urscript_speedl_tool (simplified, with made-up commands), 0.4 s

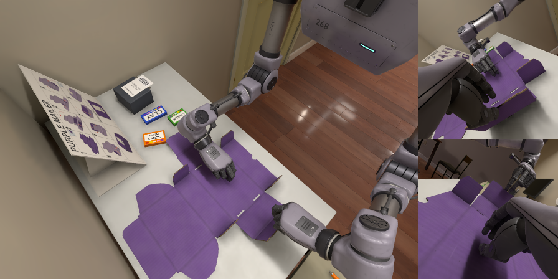R 93 722 300, 28 91 -29, 63 -41 -66, 15, tips 14 32 124, 22 63 125, 5 62 125, -11 40 66, -27 38 60. L 233 625 129, -16 97 18, 64 24 -73, 16, tips 15 -25 124, 21 -56 126, 5 -56 125, -12 -42 58, -27 -39 53. Base. Camera 746, 4 85 52, 100 -4 0

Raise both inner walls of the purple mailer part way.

right: speedl(in_tool([0.000, 0.000, 0.000, 0.00, 0.00, 0.00]), a=5)
right: rq_move(160)
right: set_thumb([0.000, 0.000, 0.000])
right: set_index([0.000, 0.000, 0.000])
right: set_middle([0.000, 0.000, 0.000])
right: set_ring([0.000, 0.000, 0.000])
right: set_little([0.000, 0.000, 0.000])
left: speedl(in_tool([0.000, 0.006, -0.056, 0.08, 0.02, 0.00]), a=5)
left: rq_move(172)
left: set_thumb([-0.001, -0.005, 0.002])
left: set_index([-0.001, -0.009, 0.001])
left: set_middle([0.000, -0.010, 0.002])
left: set_ring([0.000, 0.003, 0.011])
left: set_little([0.001, 0.002, 0.010])
set_base([0.000, 0.000, 0.000])
